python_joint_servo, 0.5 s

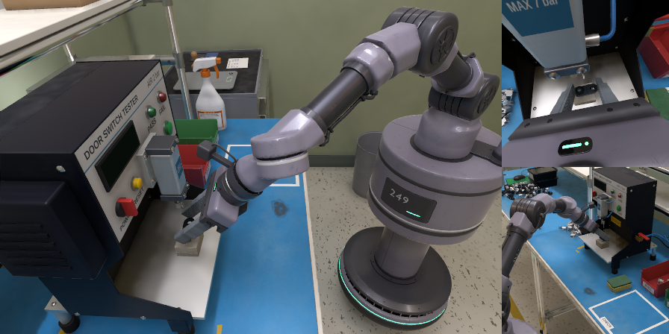R joints 5 52 63 -62 48 -123, 740 -198 138, 45 -54 -71, -71 -70 9, 49. Torso joints 22. Camera 887 203 584, -49 -62 -61, -76 65 -5
arm.servo_j([0.095, 0.910, 1.102, -1.078, 0.833, -2.151])
arm.gripper.move(0.049)
torso.move(0.022)

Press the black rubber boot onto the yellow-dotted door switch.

arm.servo_j([0.095, 0.919, 1.112, -1.090, 0.819, -2.125])
arm.gripper.move(0.039)
